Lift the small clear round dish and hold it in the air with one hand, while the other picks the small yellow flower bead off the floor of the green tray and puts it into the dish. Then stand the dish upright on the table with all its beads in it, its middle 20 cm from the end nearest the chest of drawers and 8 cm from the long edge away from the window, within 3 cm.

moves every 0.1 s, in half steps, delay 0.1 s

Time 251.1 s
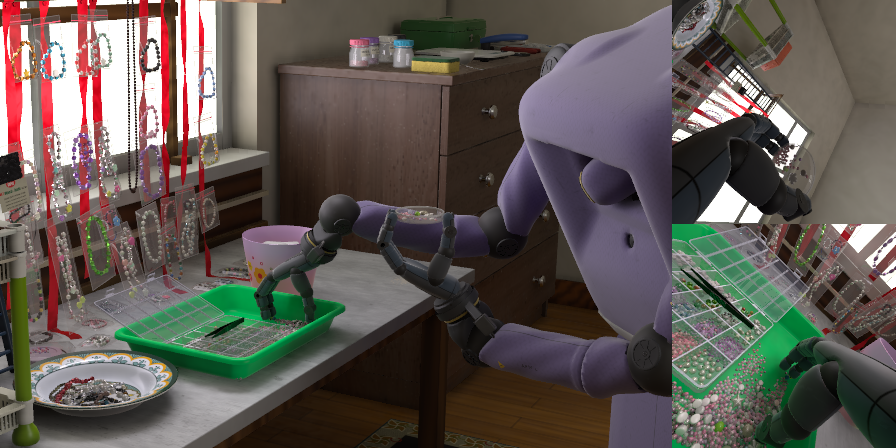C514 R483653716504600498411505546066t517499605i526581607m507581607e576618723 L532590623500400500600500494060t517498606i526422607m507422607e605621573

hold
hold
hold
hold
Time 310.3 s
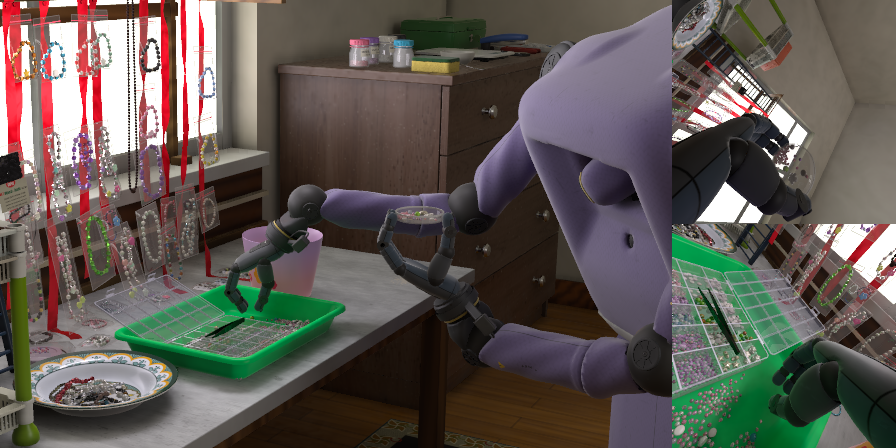C514 R466652720500600499400500505011t517527605i526553606m507553606e564610731 L532590623500400500600500494060t517498606i526422607m507422607e605621572

R502512499
R502504499
hold
hold
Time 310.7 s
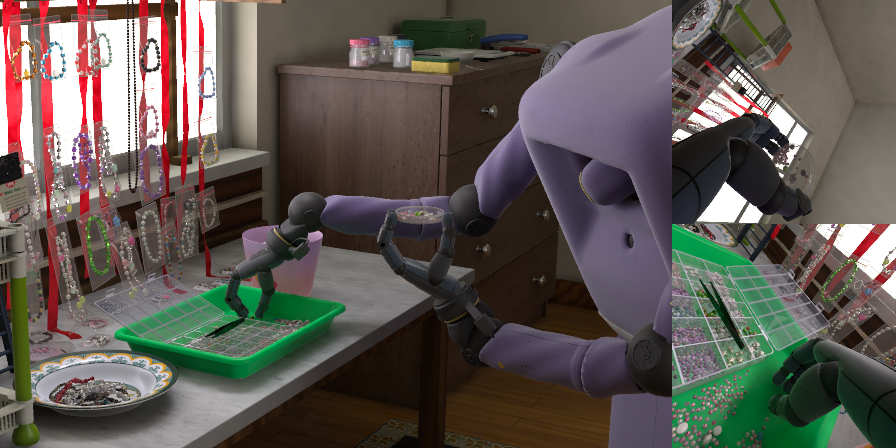C514 R466654720500600499400500505011t517527605i526553606m507553606e565610730 L532590623500400500600500494060t517498606i526422607m507422607e605621572

hold
hold
hold
hold
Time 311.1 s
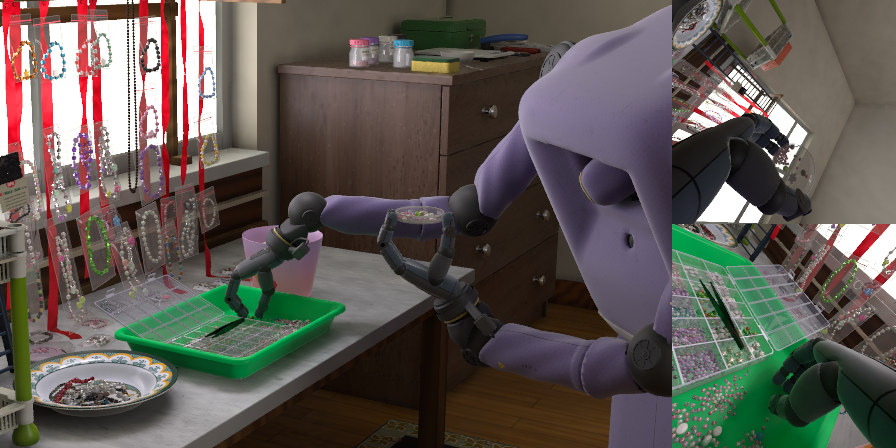C514 R466654720500600499400500505011t517527605i526553606m507553606e564610730 L532590623500400500600500494060t517498606i526422607m507422607e605621572

hold
hold
hold
hold
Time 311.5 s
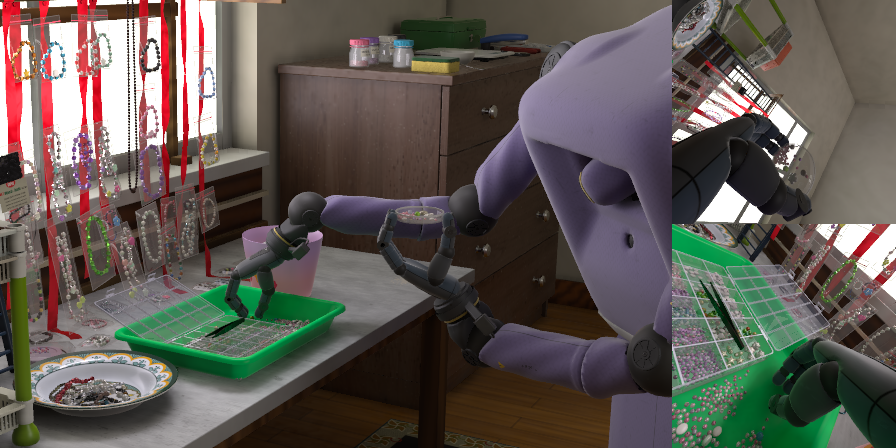C514 R466654720500600499400500505011t517527605i526553606m507553606e564610730 L532590623500400500600500494060t517498606i526422607m507422607e605621572

R502502499502500499500
R500502500
hold
R502500499
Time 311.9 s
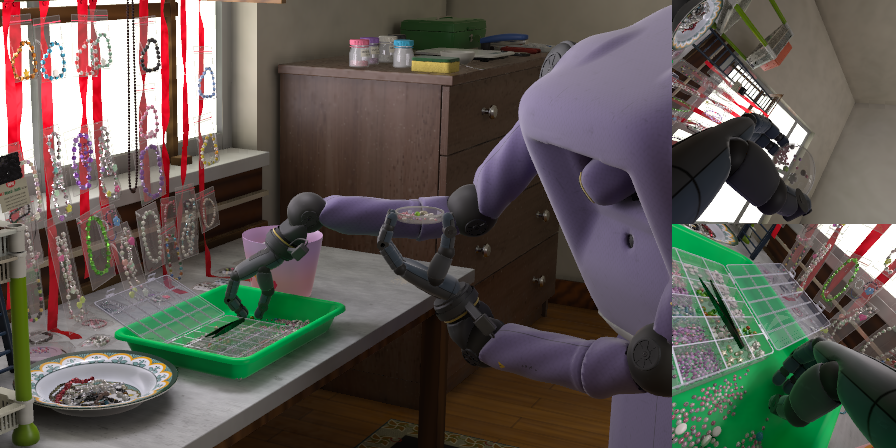C514 R466654720500600500400500505011t517527605i526553606m507553606e564610729 L532590623500400500600500494060t517498606i526422607m507422607e605621572

Rt500503500i500496500m500496500
hold
Ri500496500m500496500
Rt500503500i500496500m500496500
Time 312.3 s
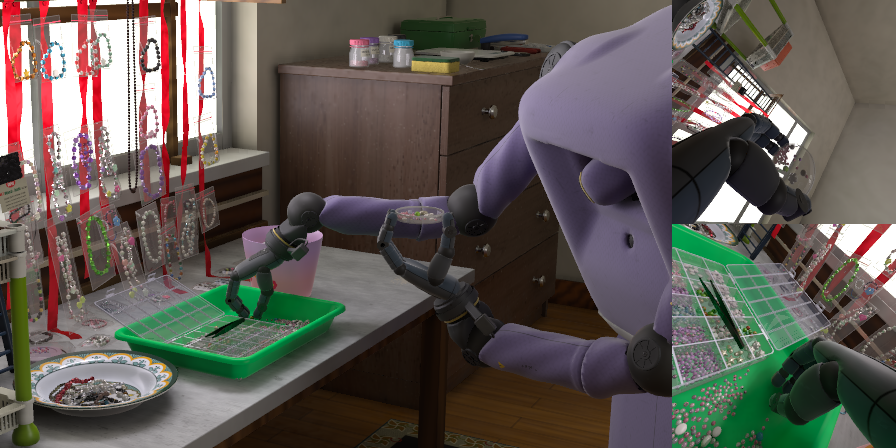C514 R466654720500600500400500505005t517529605i526550606m507550606e564610729 L532590623500400500600500494060t517498606i526422607m507422607e605621572

Ri500496500m500496500
Rt500503500i500496500m500496500
Rt500503500i500497500m500497500
Rt500503500
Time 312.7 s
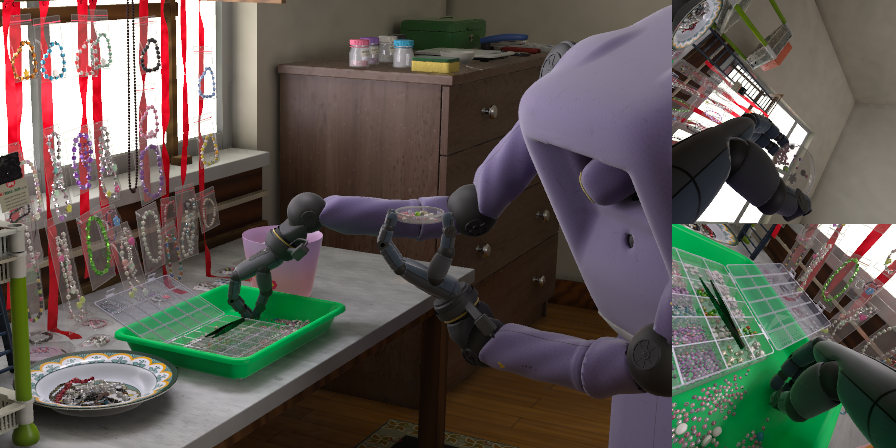C514 R466654720500600500400500505000t517532605i526545606m507545606e564610729 L532590623500400500600500494060t517498606i526422607m507422607e605621572

Rt500503500
Rt500503500
Rt500502499i500498499
Rt501509496i500493496m500496498
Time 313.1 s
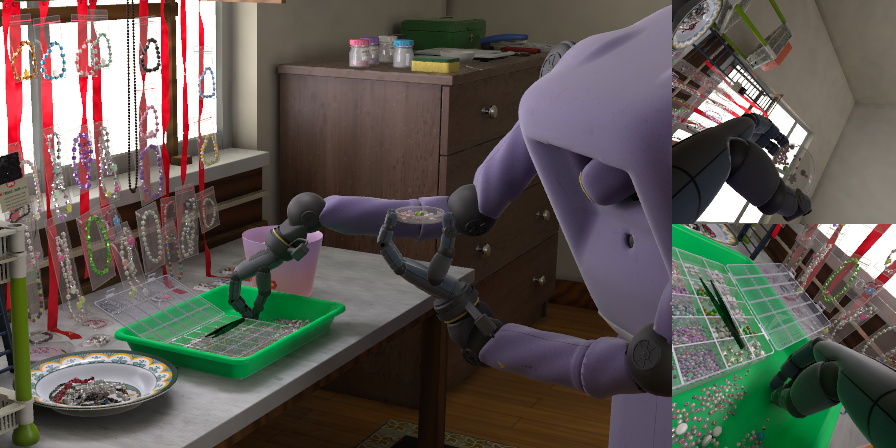C514 R466654720500600500400500505000t517534605i526545606m507545606e564610729 L532590623500400500600500494060t517498606i526422607m507422607e605621572

Rt502517492i500487493m500493497
Rt502519492i500486493m500492497
Rt501510496i500492496m500496498
Rt501509497i500493497m500497499
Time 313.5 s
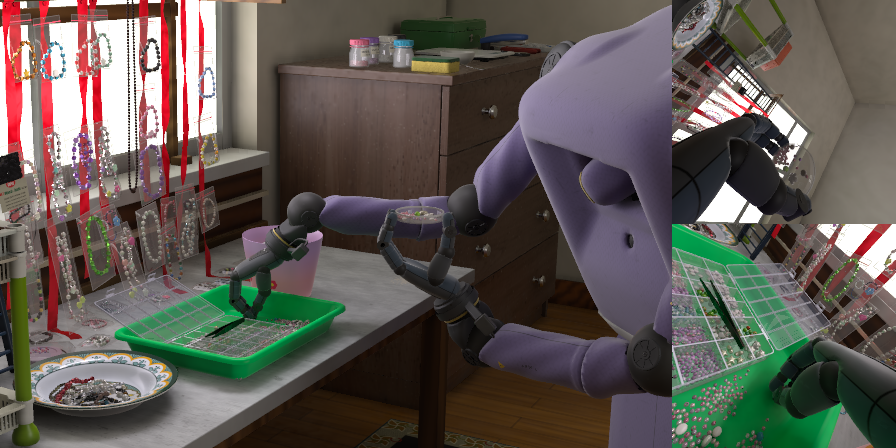C514 R466654720500600500400500505000t517537604i526542606m507542606e564610729 L532590623500400500600500494060t517498606i526422607m507422607e605621572

Rt502517492i500488493m500494497
Rt503520490i500486491m500493496
hold
hold
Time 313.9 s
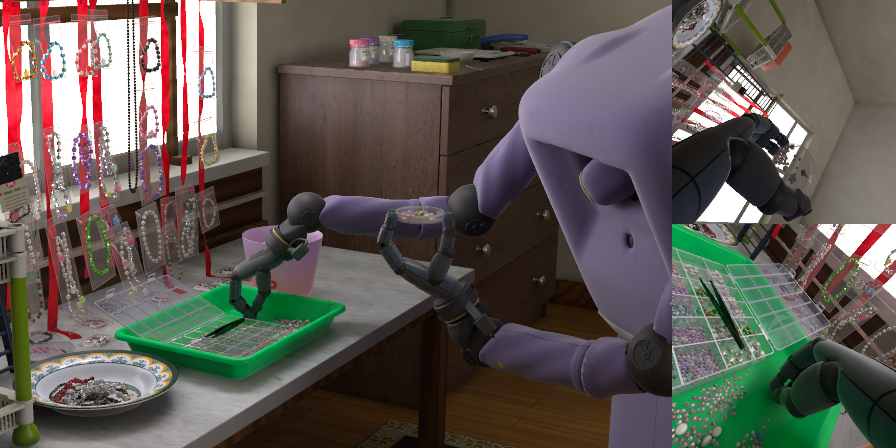C514 R466654720500600500400500505000t517537604i526542606m507542606e564610729 L532590623500400500600500494060t517498606i526422607m507422607e605621572

hold
hold
hold
hold
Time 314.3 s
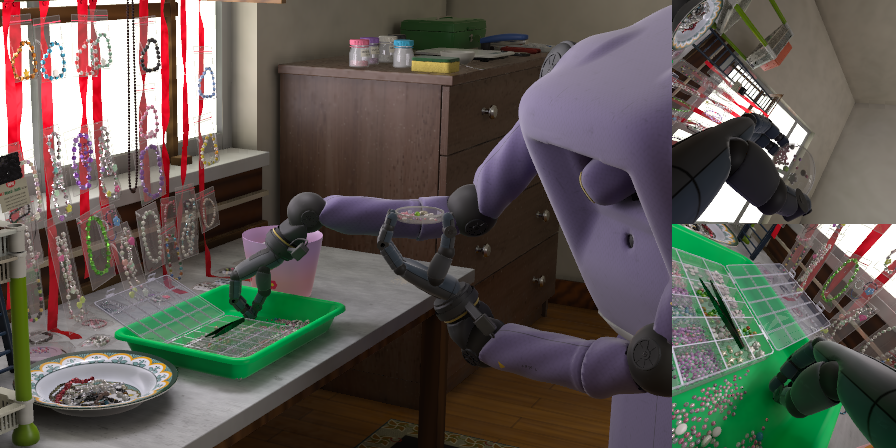C514 R466654720500600500400500505000t517537604i526542606m507542606e564610729 L532590623500400500600500494060t517498606i526422607m507422607e605621573

hold
hold
hold
hold
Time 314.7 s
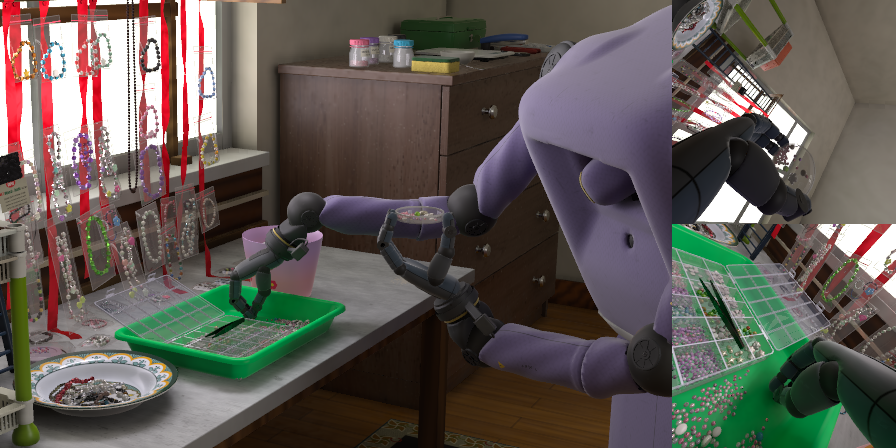C514 R466654720500600500400500505000t517537604i526542606m507542606e564610729 L532590623500400500600500494060t517498606i526422607m507422607e605621573

hold
hold
hold
hold
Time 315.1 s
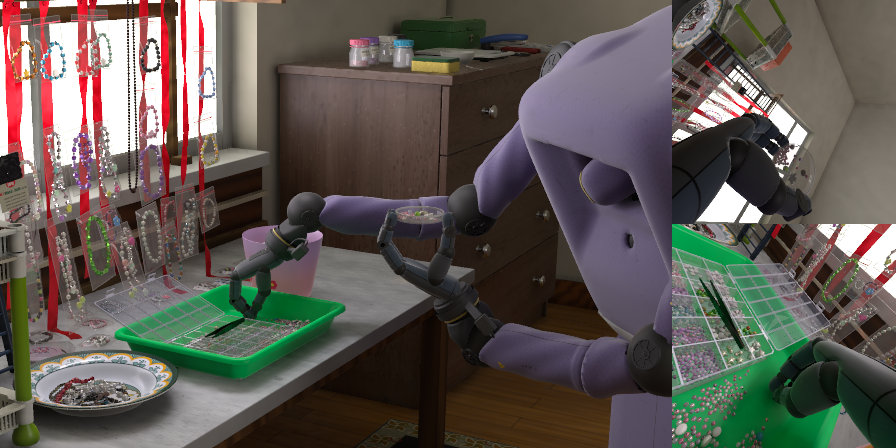C514 R466654720500600500400500505000t517537604i526542606m507542606e564610729 L532590623500400500600500494060t517498606i526422607m507422607e605621573

hold
Rt504527484i500481487m500490494
Rt505529483i500480486m500489494
hold
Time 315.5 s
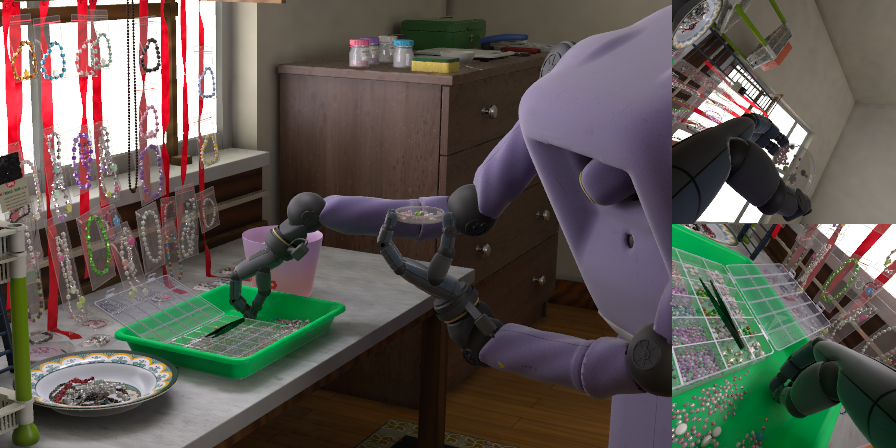C514 R466654720500600500400500505000t517537604i526542606m507542606e564610729 L532590623500400500600500494060t517498606i526422607m507422607e605621573

hold
Rt505528482
hold
hold
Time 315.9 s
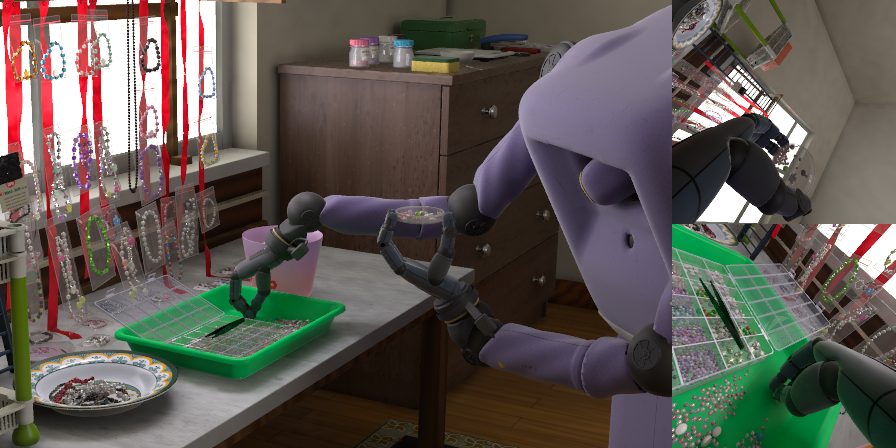C514 R466654720500600500400500505000t517538604i526542606m507542606e564610729 L532590623500400500600500494060t517498606i526422607m507422607e605621573

Rt505527483
Rt504525485i500482487m500491494
R502498499501500502500t504526484i500481486m500490494
hold
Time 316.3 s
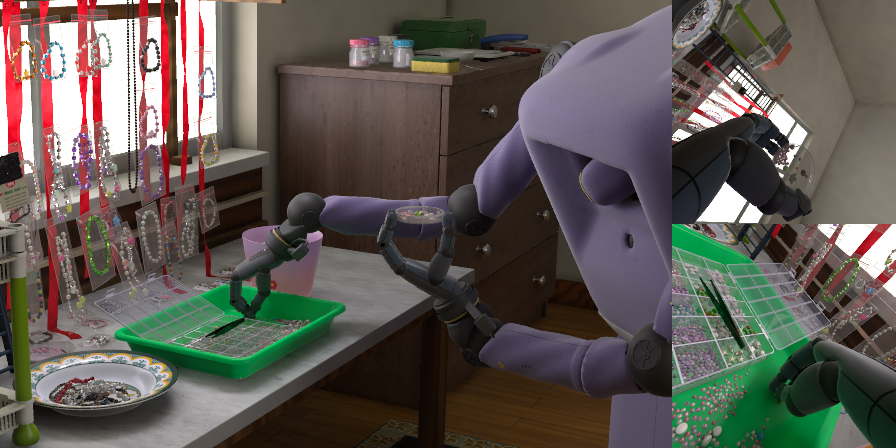C514 R466654720500600500400500505000t517540603i526541605m507541605e564610729 L532590623500400500600500494060t517498606i526422607m507422607e605621573

R502498499t505527483i500481486
R500494500
R501482502
R502466506t504525485i500482487m500491495
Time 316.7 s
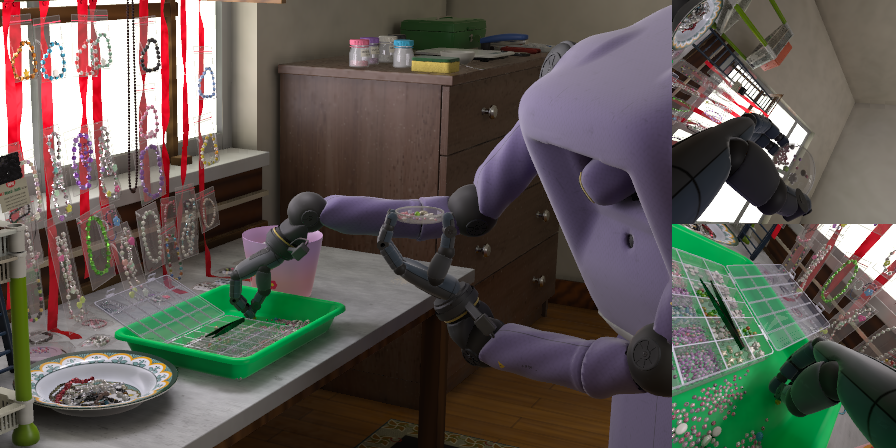C514 R466653720500600501400500504000t517540603i526541605m507541605e564610729 L532590623500400500600500494060t517498606i526422607m507422607e605621572

R504458509t502518490i500487492m500494497
R503454510t501512494i500491495m500497499
R502462509t500505497i500496498m500499500
R501480504t499498500i500501500m500502501
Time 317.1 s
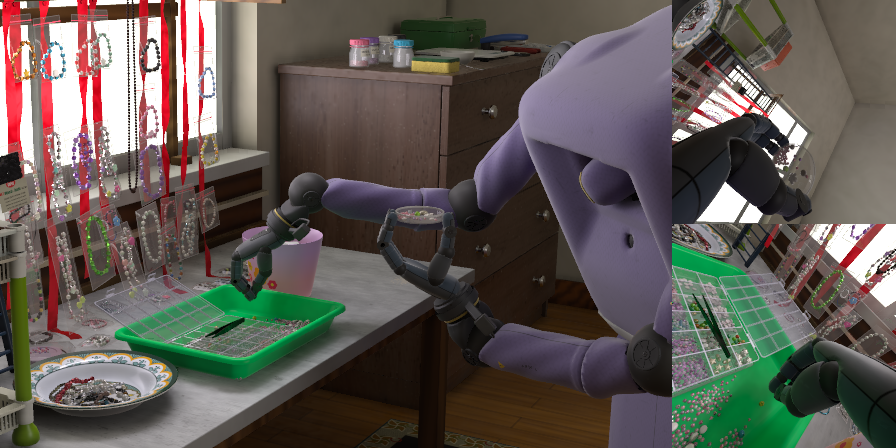C514 R467646722500600501400500505000t517539603i526542606m507542606e564609732 L532590623500400500600500494060t517498606i526422607m507422607e605621572

Rt500497500i500502500m500503501
R502498499t500497500i500501500
hold
hold
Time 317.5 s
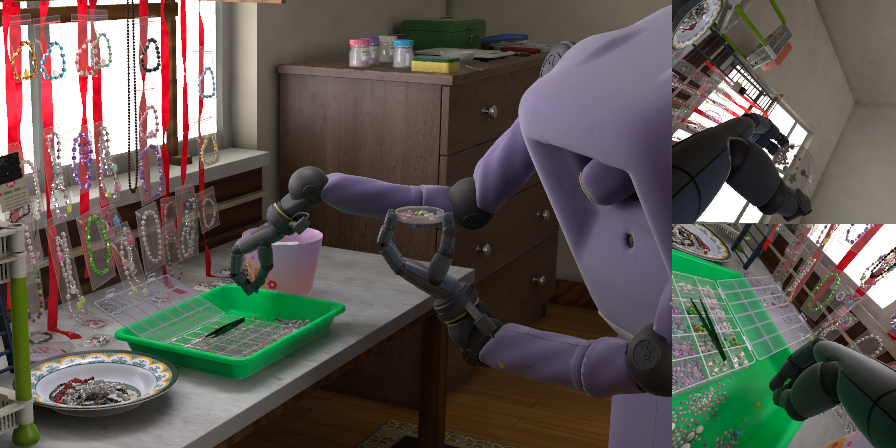C514 R467643723500600500400500505000t517536603i526544606m507544606e564608733 L532590623500400500600500494060t517498606i526422607m507422607e605621572

hold
hold
Rt500501500
Ri500499500m500500501
